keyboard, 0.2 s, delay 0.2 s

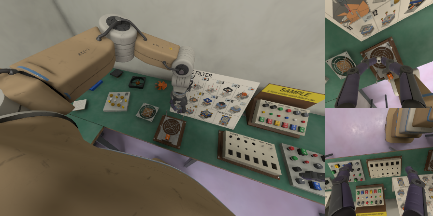R 440 332 -19, 0 100 0, -88 0 47, 126, tips 0 -74 146, 0 74 147. L 80 507 339, 4 100 5, 72 0 -69, 8, tips 0 12 145, 0 -12 146. Base. Head 28 55. Camera 644, 0 82 57, 100 0 0

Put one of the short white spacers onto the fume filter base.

L> d10 f7 s2 e1 x8
